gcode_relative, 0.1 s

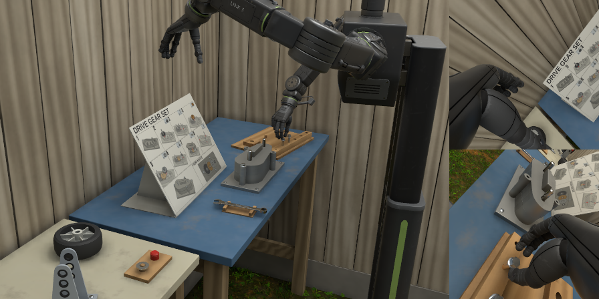R 312 -355 75, 0 0 -100, 41 91 0, 24, tips 12 22 105, 20 59 105, 5 59 105, -8 33 55, -18 33 50. L 512 319 503, 0 0 -100, -90 43 0, 81, tips 13 10 103, 18 -89 104, 3 -90 105, -11 -90 102, -24 -88 86. Base. Camera 133 1606 782, 19 -91 -37, -98 -21 2

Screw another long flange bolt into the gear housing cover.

T1 G91 G1 X-0.3 Y0.1 Z-0.8 A0.0 B0.0 C0.0 S15.1
T1 M100 (thumb) 0.0 1.5 0.0
T1 M100 (index) 0.0 -1.2 0.0
T1 M100 (middle) 0.0 -1.1 0.0
